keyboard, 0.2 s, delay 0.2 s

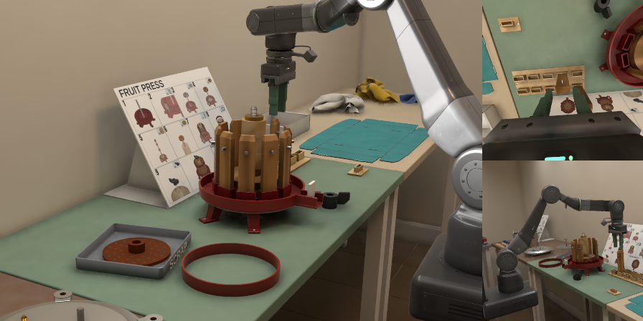R 102 354 1691, 0 100 0, -46 0 -89, 40. Base. Camera 542, 1 28 96, 100 -2 0

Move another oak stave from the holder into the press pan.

> d1 f17
